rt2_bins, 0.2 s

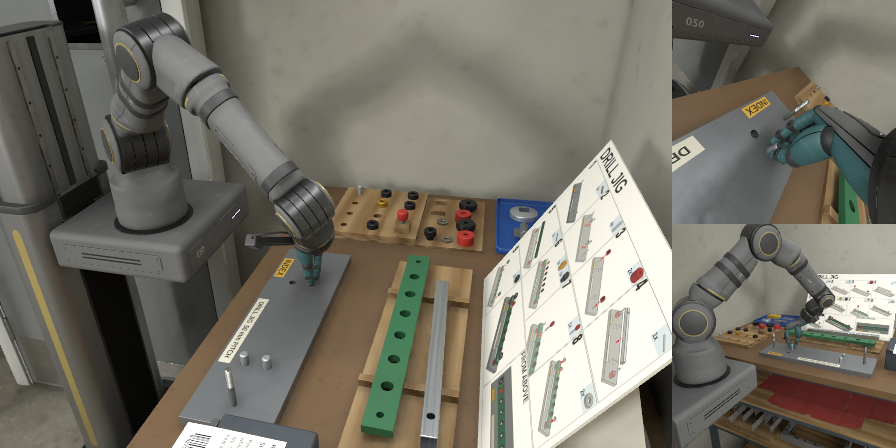R 414 -97 37, -5 3 -100, -14 99 4, 3, tips 13 31 105, 22 47 107, 6 46 105. Base. Camera 666 -793 534, -25 84 -48, 96 26 -4

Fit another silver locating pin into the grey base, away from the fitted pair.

0 128 128 127 128 128 128 254 128 128 128 128 128 128 128 128 128 128 128 128
